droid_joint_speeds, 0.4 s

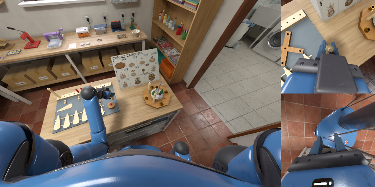R joints 1 -46 132 0 -106 -40, 83 -216 697, -34 1 -94, -58 79 22, 40. L joints 12 5 134 19 -106 -22, 501 231 921, 55 -21 -81, -36 -93 -1, 19. Torso joints 582. Base. Camera 103 2 1498, 58 2 -82, 3 -100 0

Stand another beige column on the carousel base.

[0.00, 0.00, 0.00, 0.00, 0.00, 0.00, 0.58, -0.69, -0.05, 0.08, -0.24, 0.04, 0.31, 1.00, 0.000, 0.000, 0.000, 0.000]
